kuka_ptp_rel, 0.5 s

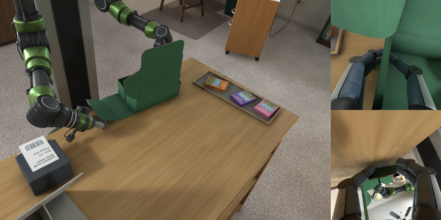R joints 25 -4 94 53 -91 159, 381 -198 23, -36 68 -63, -93 -32 19, 49, tips 0 -34 145, 12 32 146, -12 32 146. L joints 5 -24 110 56 -62 44, 460 158 25, 73 -6 -68, -9 -100 -1, 4, tips 0 10 145, 12 -10 146, -12 -11 147. Torso joints 693. Base. Camera 1005 -579 746, -45 57 -68, 73 68 9

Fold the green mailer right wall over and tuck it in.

R: PTP_REL {A1 -4.01, A2 -1.90, A3 8.59, A4 -1.26, A5 -0.12, A6 4.38}
L: PTP_REL {A1 -0.06, A2 -0.04, A3 0.05, A4 -0.03, A5 0.05, A6 0.04}
L: GRIP(0.0)
